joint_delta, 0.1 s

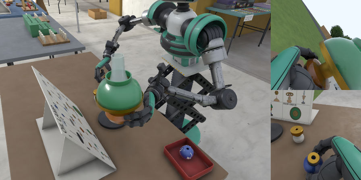R joints 64 59 -77 118 50 -34 70, 479 -52 50, -10 57 -81, 99 17 -1, 43, tips 15 15 124, 24 72 125, 6 74 125, -10 41 57, -21 41 52. L joints 3 37 9 121 148 53 -23, 564 456 243, 100 0 5, 0 -100 4, 80, tips 13 3 125, 23 -91 126, 5 -93 125, -8 -30 78, -22 -42 51. Torso joints 202. Base. Camera 726 886 618, -35 -76 -55, -92 39 5

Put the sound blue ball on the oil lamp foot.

R502493503501498493505485t502523495i498488497m500488497r500500499l500500500 L499500501502500501500486t506453497i499521499m501524497r500499502l500500500 B500500500
